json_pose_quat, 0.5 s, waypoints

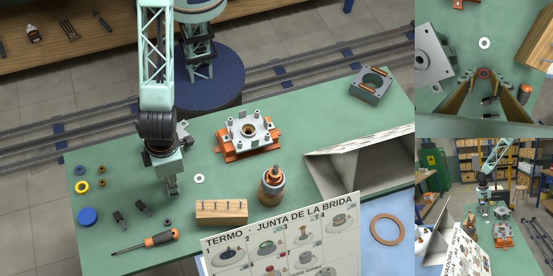R 900 -333 37, 1 0 -100, 100 0 1, 39. Base. Camera 1534 -377 1286, -52 14 -85, 30 95 -3
{"arm": {"position": [0.900, -0.333, 0.037], "rotation": [0.003, 0.707, 0.707, 0.003], "gripper": 0.039}, "base": [0.000, 0.000, 0.000]}

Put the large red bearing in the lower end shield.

{"arm": {"position": [0.876, -0.274, 0.107], "rotation": [0.002, 0.707, 0.707, 0.002], "gripper": 0.034}, "base": [0.000, 0.001, 0.000]}
